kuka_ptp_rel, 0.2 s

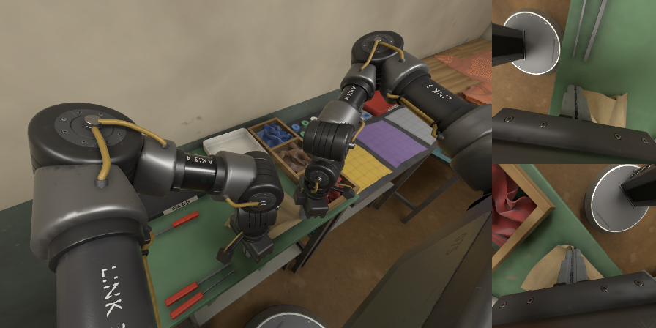R joints 97 23 -118 138 -68 -14 142, 346 -185 34, 0 0 -100, -85 53 0, 2. L joints 98 -4 -114 118 -65 -4 118, 357 13 34, 0 0 -100, 100 -3 0, 2. Torso joints 755. Base. Camera 198 175 615, 52 -43 -74, -60 -80 5

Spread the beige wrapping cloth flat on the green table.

R: PTP_REL {A1 -1.16, A2 -0.05, A3 -0.40, A4 -0.62, A5 0.06, A6 -1.12, A7 -0.56}
R: GRIP(1.3)
L: PTP_REL {A1 -0.80, A2 -0.13, A3 -0.55, A4 -0.63, A5 0.17, A6 -0.64, A7 -0.53}
L: GRIP(3.1)
